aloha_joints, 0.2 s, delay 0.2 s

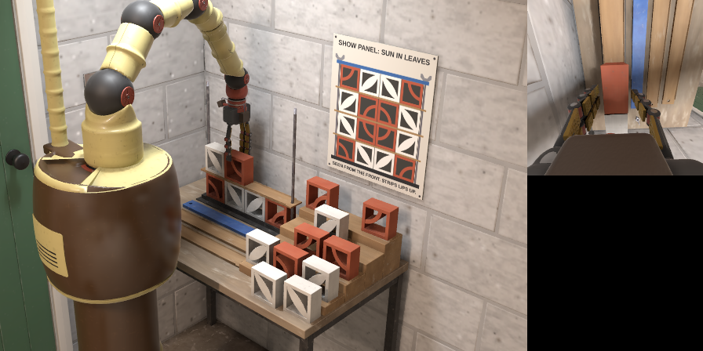R joints -20 45 30 68 0 37 105, 662 226 230, -1 0 -100, -100 -8 1, 66. Torso joints 410. Base. Camera -917 -1638 1255, 61 67 -41, 74 -67 1
[-0.343, 0.781, 0.523, 1.194, 0.000, 0.646, 1.836, 0.50, 0.410, 0.000, 0.000, 0.000]

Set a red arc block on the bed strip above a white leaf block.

[-0.312, 0.677, 0.538, 1.276, -0.013, 0.650, 1.816, 0.52, 0.410, 0.000, 0.000, 0.000]
